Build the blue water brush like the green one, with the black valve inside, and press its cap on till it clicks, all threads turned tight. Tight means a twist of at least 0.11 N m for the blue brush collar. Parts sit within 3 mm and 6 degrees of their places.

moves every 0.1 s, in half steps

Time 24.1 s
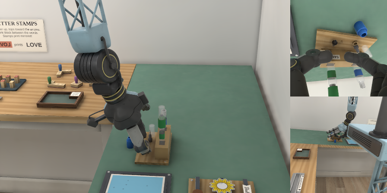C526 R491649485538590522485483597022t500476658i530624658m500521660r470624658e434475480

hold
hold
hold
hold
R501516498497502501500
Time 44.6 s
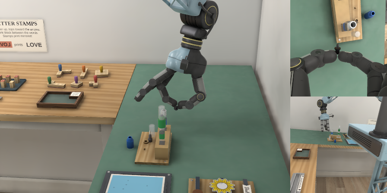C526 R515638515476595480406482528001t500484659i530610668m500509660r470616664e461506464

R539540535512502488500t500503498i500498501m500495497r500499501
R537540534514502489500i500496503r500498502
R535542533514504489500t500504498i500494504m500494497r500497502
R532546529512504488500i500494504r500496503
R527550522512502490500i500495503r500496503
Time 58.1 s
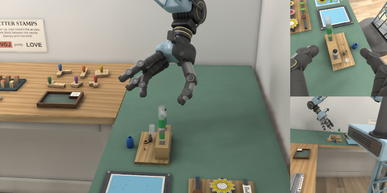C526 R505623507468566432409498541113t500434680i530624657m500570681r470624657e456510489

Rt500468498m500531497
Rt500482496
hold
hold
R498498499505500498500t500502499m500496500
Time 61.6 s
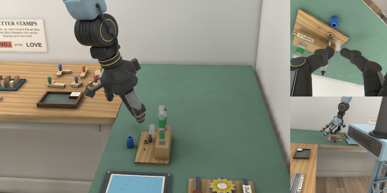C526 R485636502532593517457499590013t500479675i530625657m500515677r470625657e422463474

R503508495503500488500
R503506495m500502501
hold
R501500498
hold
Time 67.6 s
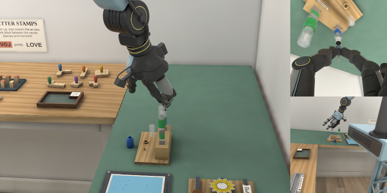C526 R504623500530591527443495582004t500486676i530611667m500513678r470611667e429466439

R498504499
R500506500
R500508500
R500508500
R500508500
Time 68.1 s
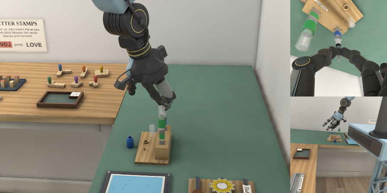C526 R504625500530591527443495582004t500486676i530611667m500513678r470611667e430467440

hold
R500502500
hold
hold
Rt500502500m500497499
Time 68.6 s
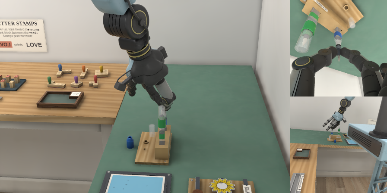C526 R504626500530591527443495582004t500486676i530611667m500513678r470611667e431467440

Rt500499500m500499500
R500500500m500501500
hold
Rt500499500m500501500
Rm500502500
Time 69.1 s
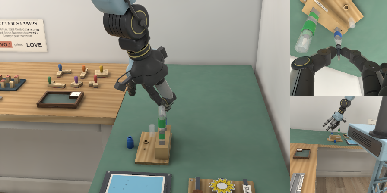C526 R504626500530591527443495582007t500484676i530611667m500514679r470611667e431467440

Rt500495500i500501499m500505500r500501499
Rt500492500i500507495m500508500r500507495
Rt500491500i500510493m500509500r500510493
Ri500510493r500510493
Ri500506495r500506495
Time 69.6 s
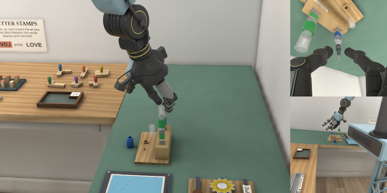C526 R504626500530591527443495582026t500475676i530622660m500524679r470622660e431467440

Ri500503497m500501499r500503497
Ri500503497r500503497
Ri500504496r500504496
hold
hold
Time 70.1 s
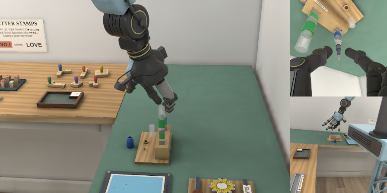C526 R504626500530591527443495582027t500474676i530621660m500524678r470621660e431467440

R500502500i500505496r500505496
Ri500503497
Rr500503497
hold
R498488499499500502500
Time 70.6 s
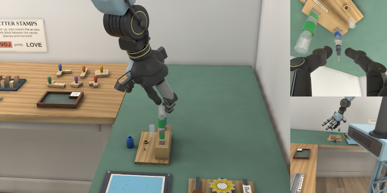C526 R504626500530591527443495582027t500474676i530624657m500524678r470625656e431467440

R498472499498504504500
R486472497494512508500
R458488495489522513500
R436512495486528520500
R424528492485532522500r500499501
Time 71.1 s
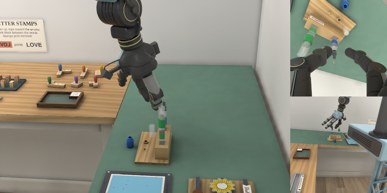C526 R494624498523596515458496591027t500474676i530624657m500524678r470625656e425462447

R426546488484534523500
R431556491485532526500
R447566494488532525500
R473574496490530524500
R491568500492524521500
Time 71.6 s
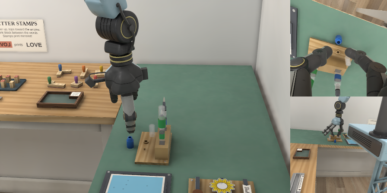C526 R480640496504600501486500599027t500474676i530624657m500524678r470624657e432468460

R500552500496514513500
R500530500500506504500
hold
R500502500500500500500
hold
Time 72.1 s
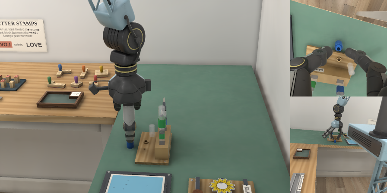C526 R480646496500600499491501600027t500474676i530624657m500524678r470624657e438474462

hold
R502514501
R502528501
R502534501
R500526500
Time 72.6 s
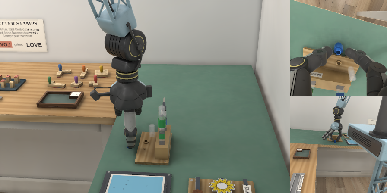C526 R480652496500600499491501600027t500474676i530624657m500524678r470624657e441477464

R498516499
R500508500
R500502500
hold
hold
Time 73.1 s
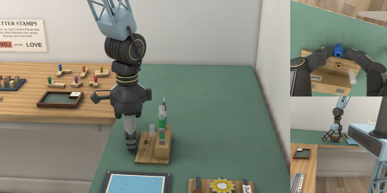C526 R480653496500600499491501600027t500474676i530624657m500524678r470624657e442479465

Rt500504499m500497500
Rt500506499m500496500
Rt500506500
Rt500505500m500496500
Rt500504500m500496500
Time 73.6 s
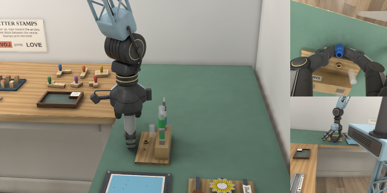C526 R480653496500600499491501600018t500480676i530624657m500521678r470624657e442479465

Rt500501499i500499501m500497499
Rt500503499i500494505m500494498r500494505
Ri500493506r500493506
R500490500500496500500t500504499i500492506m500494498r500492506
R500474500500488500500i500492506r500492506
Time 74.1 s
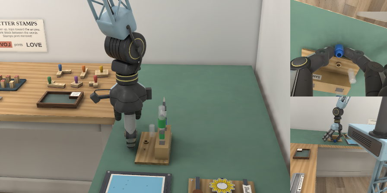C526 R480652496500600499488501599017t500480676i530617663m500520678r470616664e442478464

R503452499500470500500i500492506r500492506
R505434498502448501500i500493505r500492505
R515424501501430503500i500493505r500494504
R530422503501422503500
R541424507501420503500i500496502r500497502
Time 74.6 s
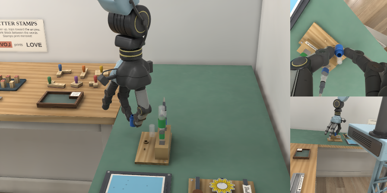C526 R484634497499600500437499578017t500480676i530607670m500520678r470608670e436471450

R546426507501420503500
R546428507501420503500e502508432
R547428509501420503500
R551436509501422503500
R555454511501426503500
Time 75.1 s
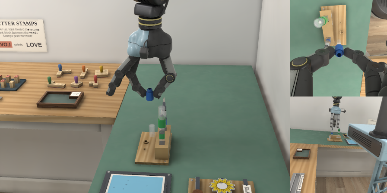C526 R497615499497600499401497515017t500480676i530605671m500520678r470606671e437473434

R553476510501440503500
R543496508499464502500
R529504505500484500500
R513504504
R504502500
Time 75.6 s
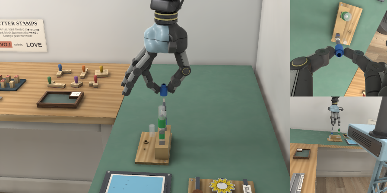C526 R505614501496600499400496491017t500480676i530605671m500520678r470606671e442480430

hold
R499500502500500500500
hold
R500500500
R500510500
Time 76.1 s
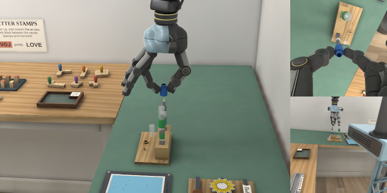C526 R505614501496600499400496491017t500480676i530605671m500520678r470606671e442480431

R501526503501500498500
R501536503502500496500
R499536502
R499526502501500498500
R501514503
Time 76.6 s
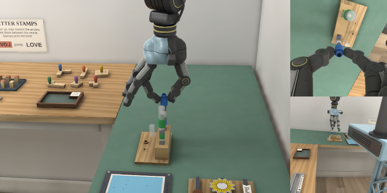C526 R505622502498600500400498491017t500480676i530605671m500520678r470606671e445483432

R499506502501498498500
hold
hold
hold
R501502498500508500500
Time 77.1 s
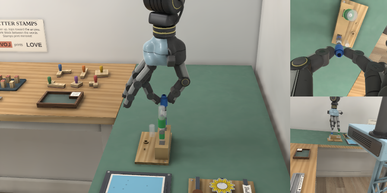C526 R505623502498600500400498491017t500480676i530605671m500520678r470606671e445483432

R502504496500518500500
R501506498500530500500
R500506500500542500500
R498506499500546500500
R500508500500544500500
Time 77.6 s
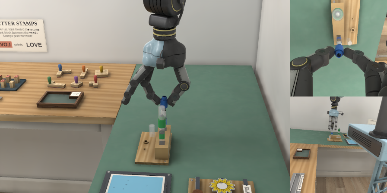C526 R505624501498600501403498524016t500480676i530605671m500519677r470606671e444481435

R501514498500534500500
R501518498500524500500
R498514499500512500500
R497510501
R500508500
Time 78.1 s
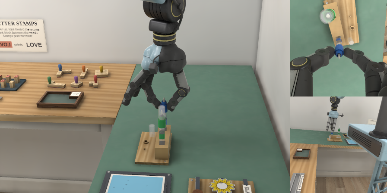C526 R505628501498600501408498539017t500480676i530605671m500520678r470606671e445481438

hold
hold
R498500499
hold
hold
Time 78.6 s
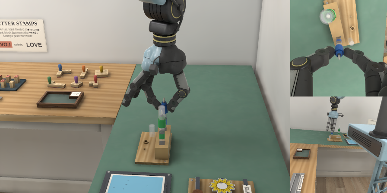C526 R505628501498600501408498538017t500480676i530605671m500520678r470606671e445482439

R500500500500526500500t500505498m500492498
R498500499500554500500t500508497i500497502m500489496r500496502
R498500499500578500500i500494503m500488496r500494503
R499500497500594500500i500493504r500494503
R498500499500600500500i500493503r500494503
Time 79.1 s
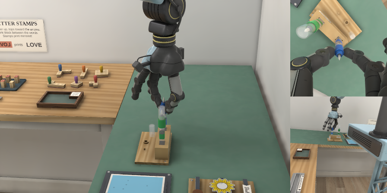C526 R505628501499600501448499586016t500481675i530599674m500519678r470600674e443478446

R496500498500602500500r500495502
R496500498500602500500
R496500498500602500500
R497500501500602500500i500499501r500499501
R497500501500600500500
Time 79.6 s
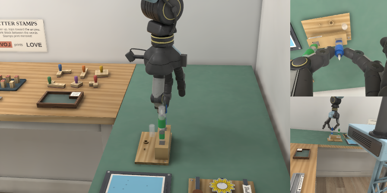C526 R505628501500600501540499592016t500481675i530595676m500519678r470596676e438473458

R497500501500600500500
R497502501500602500500
R497502501500602500500
R497502501500602500500
R497502501500602500500
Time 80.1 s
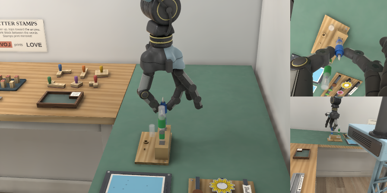C526 R504628501501600501598499521016t500481675i530595676m500520678r470595676e433471472

R496502503500602500500
R498502504500600500500
R499502502499600502500
R499502502499602502500
R499502502498590499500
